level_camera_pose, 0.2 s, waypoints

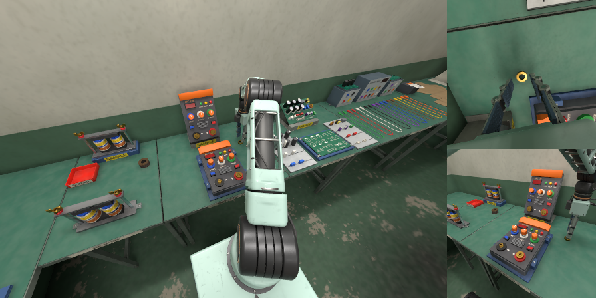R 111 624 711, -1 100 -1, 46 -1 -89, 46. Base. Camera 680, 0 72 69, 100 0 0
R528656428499600499546499411046 B500500500

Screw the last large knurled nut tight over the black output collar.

hold
